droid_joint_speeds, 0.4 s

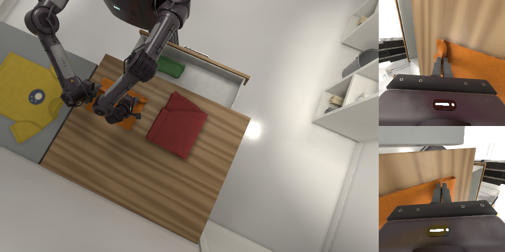R joints 97 -3 -144 60 -69 66 52, 443 -93 880, -63 0 -78, -78 0 63, 3. L joints 97 3 -143 65 -72 64 48, 422 125 881, -67 -1 -74, 74 0 -67, 4. Torso joints 752. Base. Camera 637 533 2011, -18 -8 -98, -42 91 0

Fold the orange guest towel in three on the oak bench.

[0.05, -0.01, -0.03, -0.02, -0.02, 0.07, -0.02, 0.74, 0.06, -0.03, -0.04, -0.01, -0.03, 0.07, -0.05, 0.74, 0.000, 0.000, 0.000, 0.000]
